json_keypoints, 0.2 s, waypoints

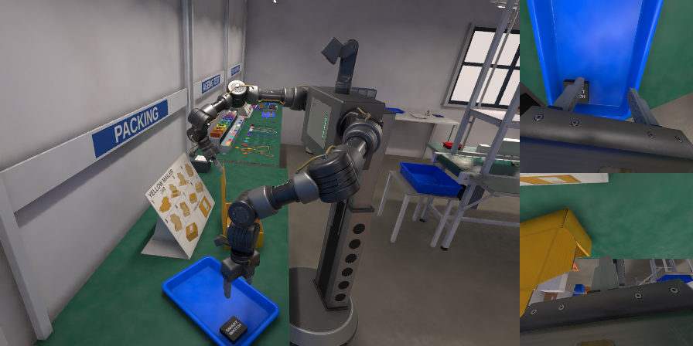R 523 -149 194, -53 19 -83, -11 -98 -15, 0. L 506 480 92, 2 -4 -100, -85 -53 1, 73. Base. Camera 610 1115 774, -20 -89 -42, -98 18 8
{"right": {"points": [587.0, -171.7, 292.9, 524.4, -139.4, 195.2, 522.1, -159.1, 192.2]}, "left": {"points": [504.0, 485.5, 211.5, 466.5, 455.5, 92.0, 545.7, 504.8, 91.2]}, "base": [0.0, 0.0, 0.000]}

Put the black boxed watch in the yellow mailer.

{"right": {"points": [586.8, -171.6, 292.2, 524.2, -139.4, 194.5, 521.9, -159.0, 191.5]}, "left": {"points": [518.4, 538.9, 205.3, 481.8, 509.3, 85.5, 554.9, 567.3, 85.2]}}
